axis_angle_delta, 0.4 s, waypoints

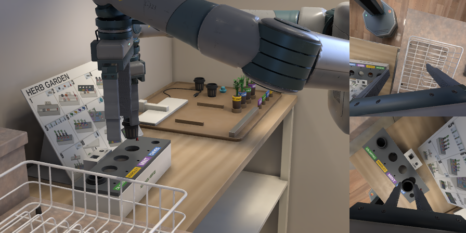R 671 -30 185, -2 -1 -100, 48 -88 0, 41. L 624 400 331, 0 0 -100, 0 100 0, 128. Base. Camera 440 1409 697, 7 -94 -33, -100 -7 -2

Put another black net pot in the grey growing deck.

right position: 4.5 11.4 -1.3; rotation: 0.46 -0.63 0.62 1.0; gripper: 3.9
left position: 0.0 0.0 0.0
base: 0.0 0.0 0.0
